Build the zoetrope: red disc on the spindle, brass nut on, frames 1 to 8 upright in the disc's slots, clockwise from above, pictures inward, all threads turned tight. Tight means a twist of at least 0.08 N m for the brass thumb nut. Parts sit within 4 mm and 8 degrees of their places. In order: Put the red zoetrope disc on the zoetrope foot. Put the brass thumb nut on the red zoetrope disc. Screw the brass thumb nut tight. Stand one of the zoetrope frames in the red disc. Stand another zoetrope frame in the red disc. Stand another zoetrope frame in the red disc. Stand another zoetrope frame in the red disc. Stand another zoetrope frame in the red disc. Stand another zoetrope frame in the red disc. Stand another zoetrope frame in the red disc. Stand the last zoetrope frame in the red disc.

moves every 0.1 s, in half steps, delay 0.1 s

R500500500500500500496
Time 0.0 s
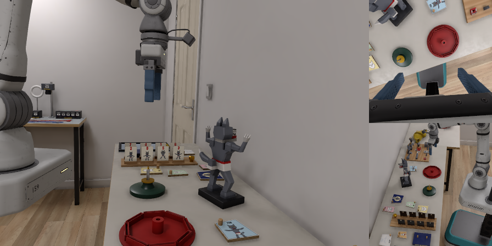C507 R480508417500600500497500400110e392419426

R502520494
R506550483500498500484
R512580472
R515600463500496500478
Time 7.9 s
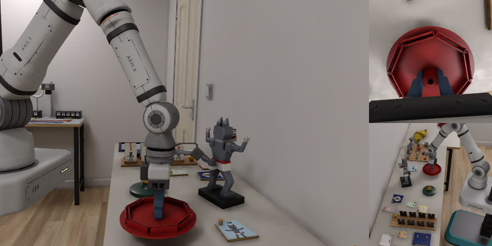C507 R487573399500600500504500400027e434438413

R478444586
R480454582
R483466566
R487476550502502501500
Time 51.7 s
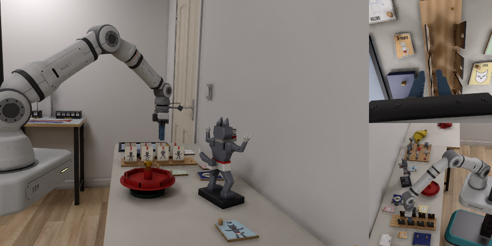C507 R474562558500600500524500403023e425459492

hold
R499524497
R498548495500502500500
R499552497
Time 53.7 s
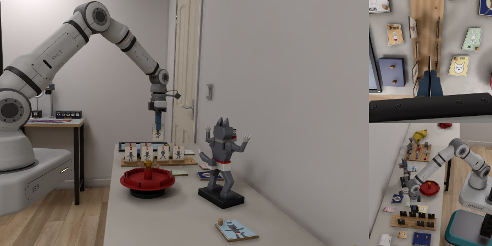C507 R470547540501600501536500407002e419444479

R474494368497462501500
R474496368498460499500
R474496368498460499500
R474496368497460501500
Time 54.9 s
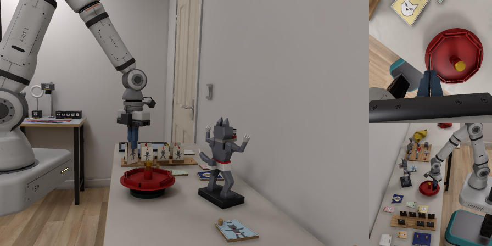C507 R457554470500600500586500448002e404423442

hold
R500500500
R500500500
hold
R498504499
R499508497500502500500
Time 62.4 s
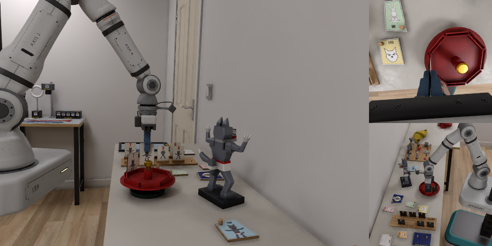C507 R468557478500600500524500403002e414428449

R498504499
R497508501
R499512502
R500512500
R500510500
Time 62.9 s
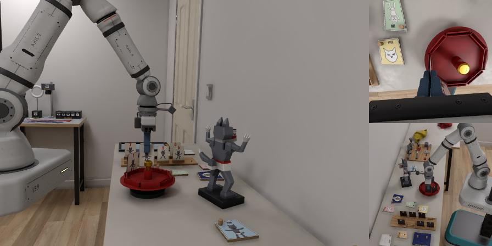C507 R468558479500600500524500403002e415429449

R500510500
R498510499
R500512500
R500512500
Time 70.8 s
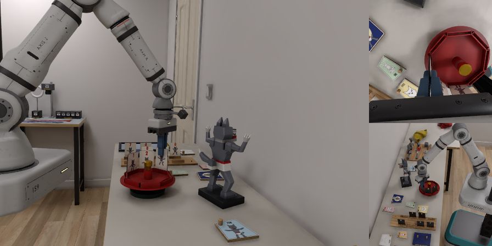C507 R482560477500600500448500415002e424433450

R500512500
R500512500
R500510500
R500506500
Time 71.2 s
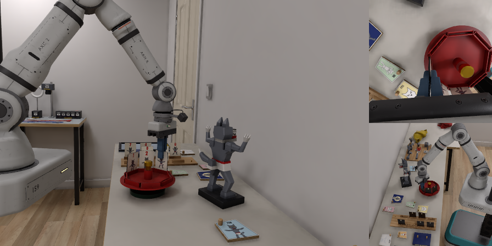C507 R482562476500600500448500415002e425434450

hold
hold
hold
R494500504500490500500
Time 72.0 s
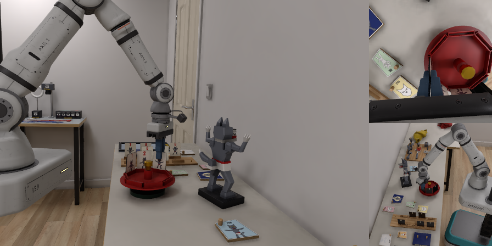C507 R479563478500600500462500408002e424434451

R468500506500450500500
R465502505500446500500
R464500500500444500500
R463500496500442500500
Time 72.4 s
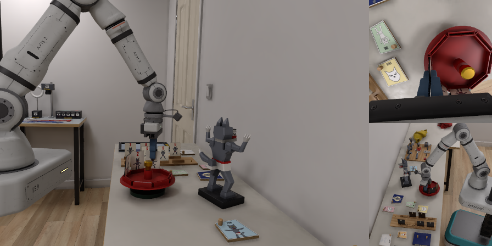C507 R473563479500600500498500400002e421432451

R463500491499440502500
R464500487499442502500
R465500486500442500500
R468500482500444500500
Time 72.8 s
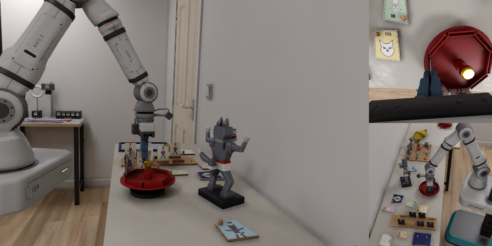C507 R465563477500600500540500409002e416429450

R473500480500448500500
R478502479500454500500
R481500481500458500500
R485500482499464502500
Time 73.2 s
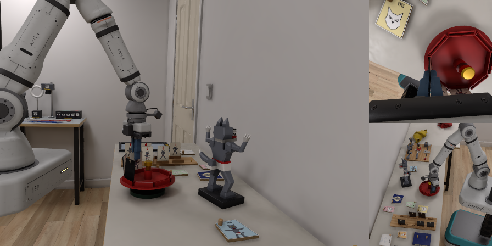C507 R459563473500600500572500431002e413427448

R490500486499472502500
R494500492500484500500
R497500497
hold
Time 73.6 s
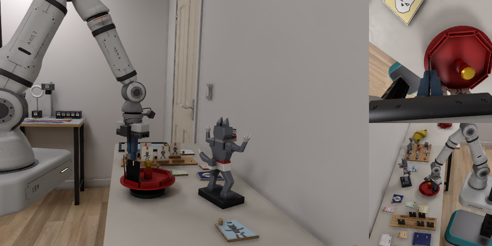C507 R457563470500600500585500448002e411426446

hold
R500500500500500500520
hold
hold
hold
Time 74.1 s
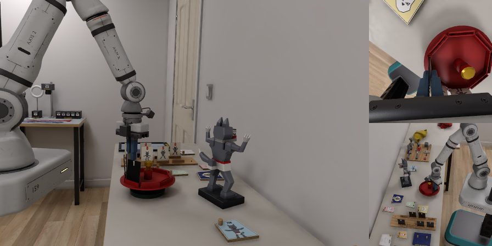C507 R456563470500600500585500448008e411426446

hold
R500500500
R500496500
R500472500
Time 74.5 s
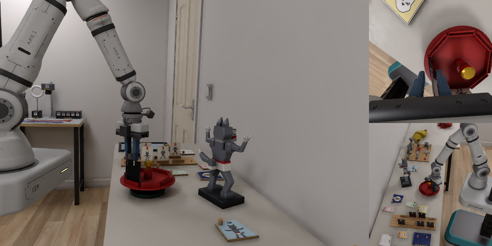C507 R456563470500600500585500448022e411426446

R501444504500502500500
R499434527500510500500
R498442559500518500500
R500466591500524500500
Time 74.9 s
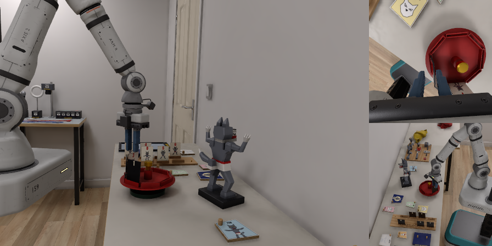C507 R456553473500600501584500445022e404423443

R501490613499528502500
R499504623499532502500
R501506625500536500500
R499504623503536499500
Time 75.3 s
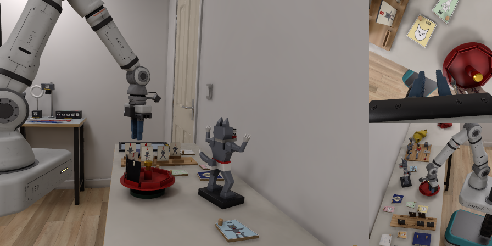C507 R456550499500600499568499427022e406427456

R499504623502536501500
R499506623502536501500
R501506625502536501500
R499504623502534501500
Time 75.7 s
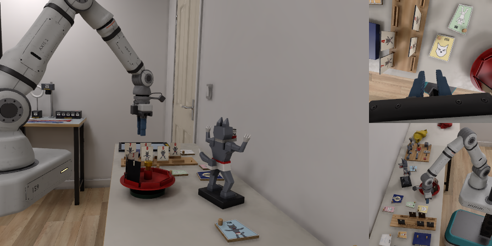C507 R456550522500600499549500413022e409432467

R500508621502530501500
R499522606500524500500
R501536583500518500500
R501548547503510499500
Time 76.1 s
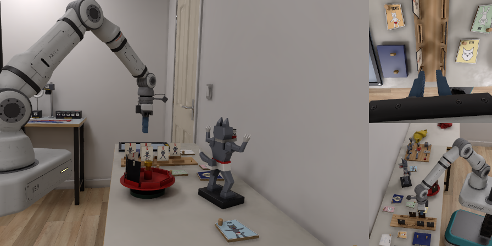C507 R456553547500600499528499404022e413443482

R501550515
R500532500
hold
R501500498500500500500
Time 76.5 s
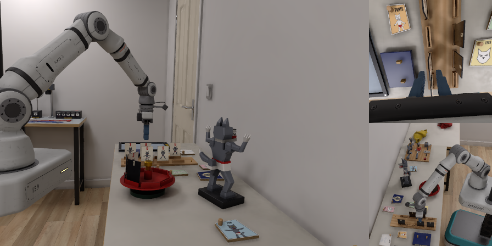C507 R456562553500600500524500403022e415449489

hold
R500504500
R500526500
R501546498
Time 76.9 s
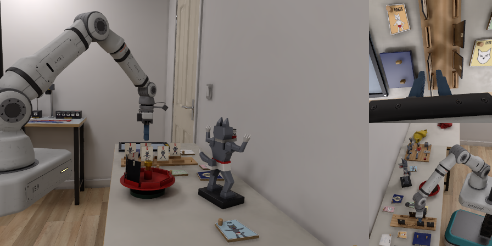C507 R456562553500600500524500403022e415449489

R501548498500502500500
R500538500500502500478
R498520499
R500508500
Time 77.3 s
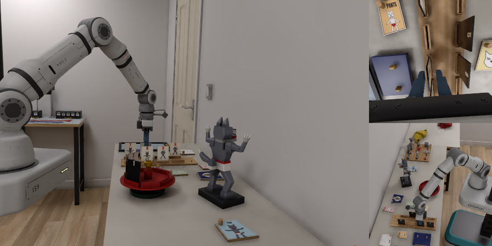C507 R456571553500600500523500403022e417454492

R500500500
hold
hold
hold
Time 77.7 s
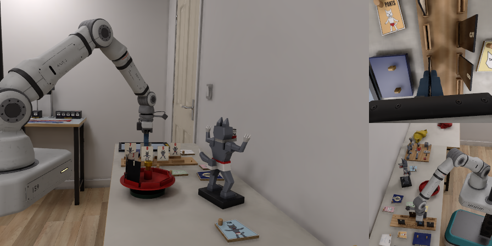C507 R456572553500600500523500403002e417454492

hold
R500496500
R500482500
R500462500
R498430499
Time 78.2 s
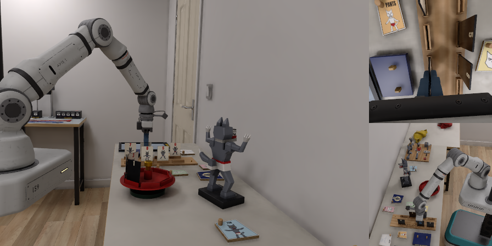C507 R456571553500600500523500403002e417453492

R500404494
R506400466
R511414432
R515438402
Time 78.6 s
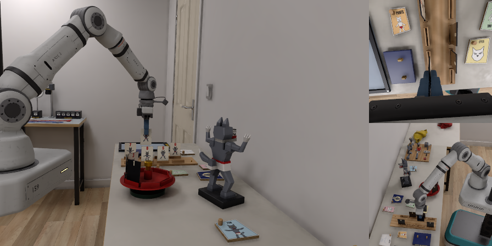C507 R457553550500600500523500403002e413444484

R518458381
R520470371
R520476369500498500500
R520478371
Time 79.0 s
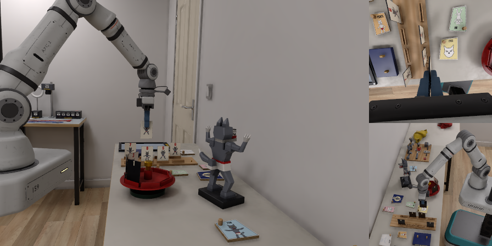C507 R461542526500600501523501403002e409432467

R520478369
R522476370
R522480372
R519502386
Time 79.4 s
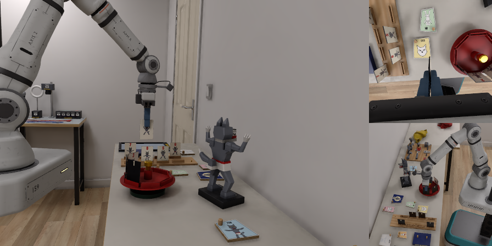C507 R465537498500600501524501403002e404425450

R515532408
R510568448
R504592482
R501584498498498499500
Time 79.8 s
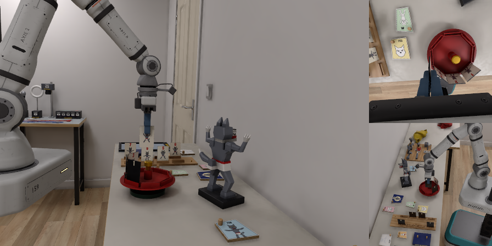C507 R468543479500600501524501403002e406424444

R500558500
R500528500
hold
hold
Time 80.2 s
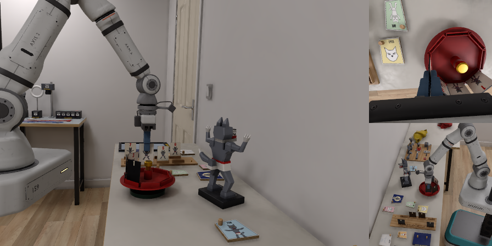C507 R468557478500600500525500403002e414428448

hold
R500502500500502500500
R499506502
R499510502500502500500
R500512500500502500500
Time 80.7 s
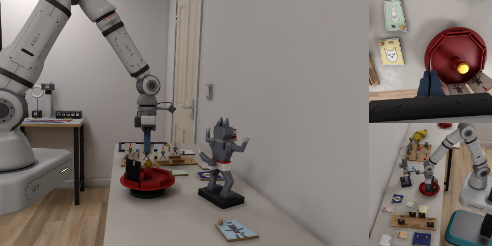C507 R468557479500600500524500403002e414428449

R500512500500502500500
R500510500
R500510500
R500510500
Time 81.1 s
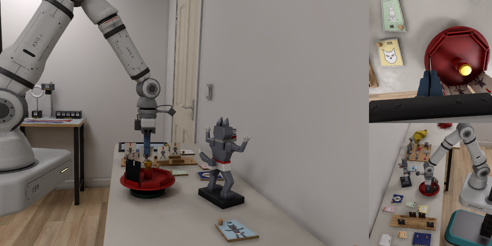C507 R468560479500600500522500403002e416429450

R500512500
R498512499
R498510499
hold
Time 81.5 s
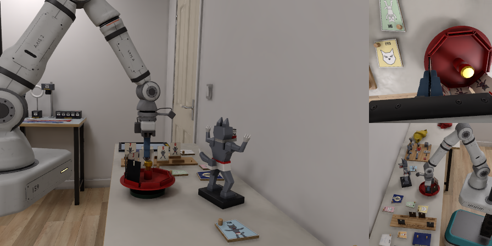C507 R468563479500600500522500403002e417430451

hold
hold
hold
R500500500500500500520
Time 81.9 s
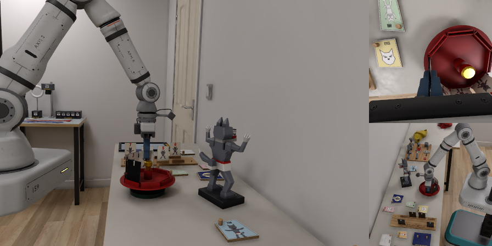C507 R468563479500600500522500403002e418430451

hold
hold
hold
hold
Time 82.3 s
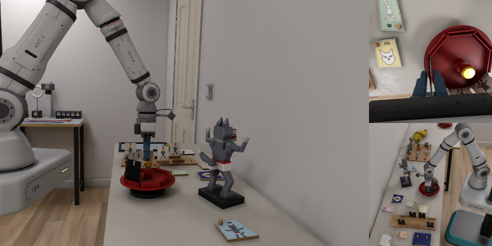C507 R468563479500600500522500403018e418430451

hold
R500498500
R500476500
R502446501
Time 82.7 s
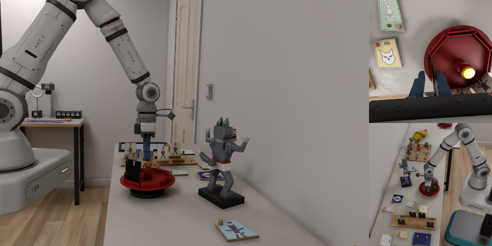C507 R468563479500600500522500403022e418430451

R502434524
R507440558
R516464593
R522490614
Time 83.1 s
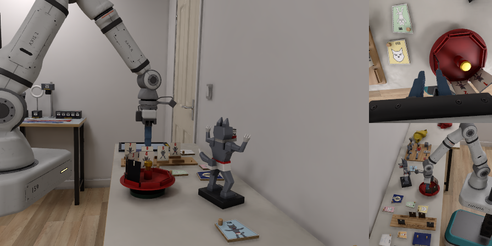C507 R469551484501600500522500403022e411427449

R522504624
R521506628500498500500
R521506628
R521506628
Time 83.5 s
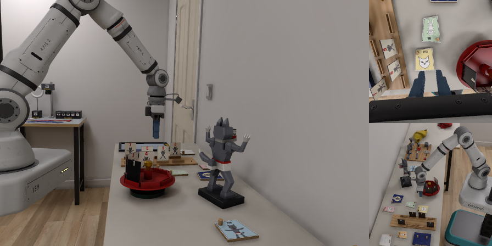C507 R473550510500600499523499403022e417434463

R520516617
R517530601
R511544565
R506554525
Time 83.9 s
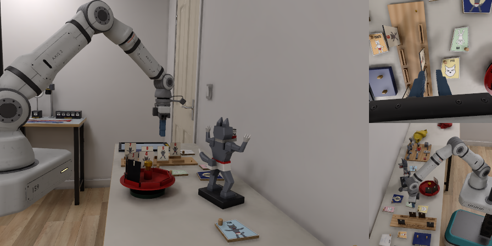C507 R477554536500600499523499403022e423446478

R501542503
hold
hold
R501500498
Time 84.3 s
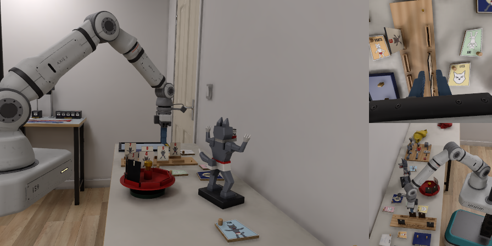C507 R478562539500600500523500403022e426451482

hold
hold
R500524500
R501546498
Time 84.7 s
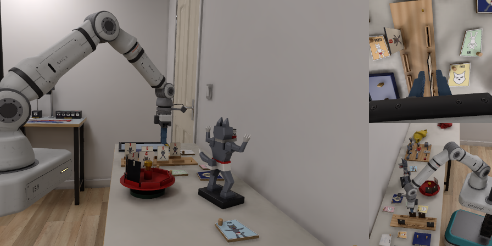C507 R478562539500600500523500403022e426451482

R502550501
R500538500500500500478
R498522499
hold
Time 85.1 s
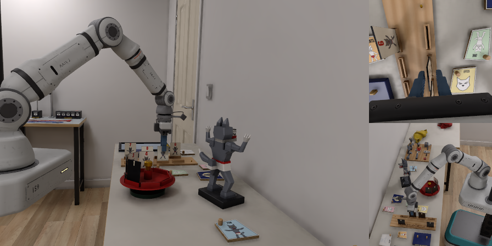C507 R478571539500600500523500403022e428455485

hold
hold
hold
R500496500
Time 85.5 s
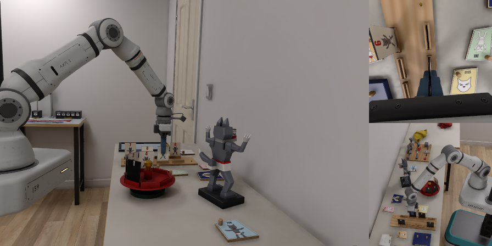C507 R478572539500600500523500403002e429455485

R500484500
R500468500
R500440500
R501414496
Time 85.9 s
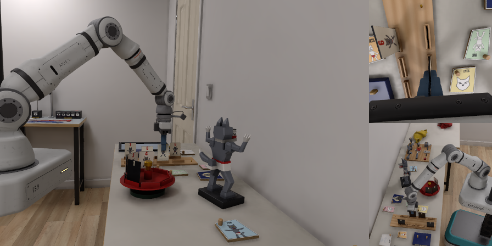C507 R478569539500600500523500403002e428454484

R501402479500504500500
R502406458500512500500
R503428425499524502500
R506452398499534502500
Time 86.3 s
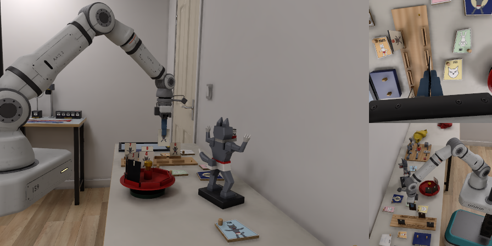C507 R479550534501600500519500402002e422444476

R507466384500542500500
R506472381500546500500
R506474381500546500500
R507474382497546501500
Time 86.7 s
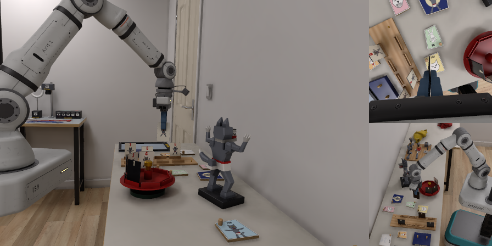C507 R480540508500600501485501401002e416431457

R508474380497546501500
R506480386498542499500
R505512406498532499500
R503548436498522499500
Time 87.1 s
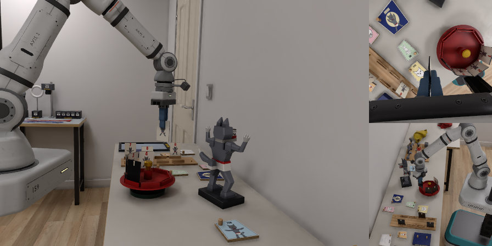C507 R481536485500600501457501410002e412427447

R505576468500512500500
R501584490
R500570500
R499548502
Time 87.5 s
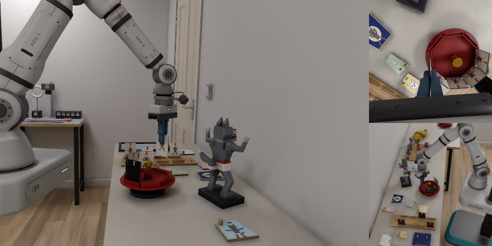C507 R482550476500600500448500415002e418430447

R500524500500500500500
R500508500
R500500500
hold
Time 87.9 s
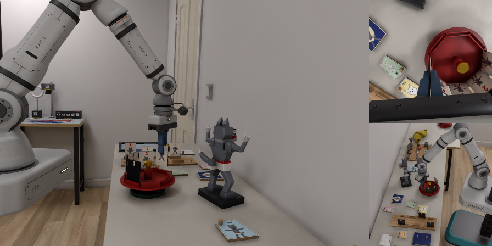C507 R482557476500600500448500415002e422432449

hold
R500504500
R497508501
R497512501
R500512500
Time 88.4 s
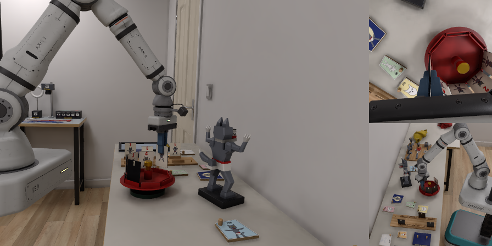C507 R482558476500600500448500415002e422432449

R500510500
R500510500
R500512500
R500512500
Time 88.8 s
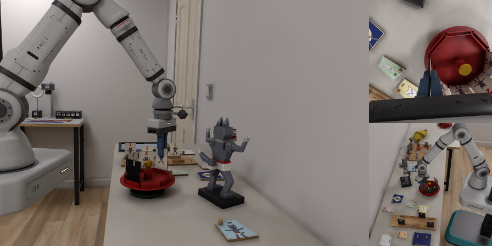C507 R482560476500600500448500415002e424433450

R500510500
R500510500
R500508500
R500504500
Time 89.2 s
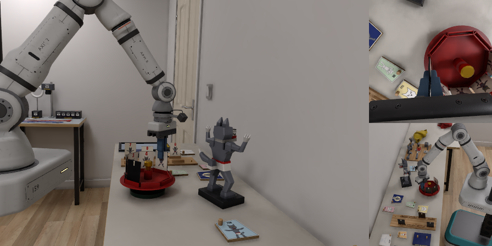C507 R482563477500600500448500415002e425434450

hold
hold
hold
R492500504500490500500
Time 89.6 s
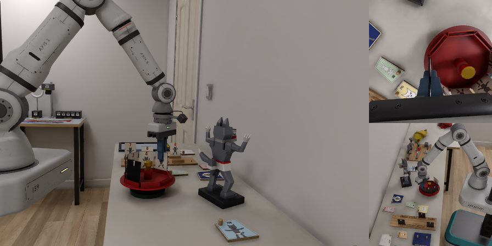C507 R482563477500600500448500415002e426434450

R487500508500478500500
R480500510500466500500
R476500508500460500500
R472498507500456500500
